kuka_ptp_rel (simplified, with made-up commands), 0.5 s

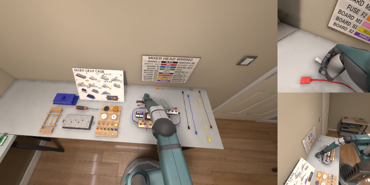R joints -88 89 53 -3 30, 55 724 -4, -30 14 -94, 43 90 0, 0, tips 18 39 106, 19 53 108, 7 43 67. Torso joints 813. Base. Head 82 58. Camera -51 241 931, 7 52 -85, 99 -14 0

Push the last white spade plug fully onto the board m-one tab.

PTP_REL {A1 -0.23, A2 0.31, A3 -0.63, A4 0.35, A5 0.16}
SET_thumb({thumb_x -0.1, thumb_y -2.1, thumb_z 1.1})
SET_index({index_x -0.3, index_y 2.0, index_z 1.4})
SET_middle({middle_x -0.5, middle_y -0.1, middle_z 3.3})
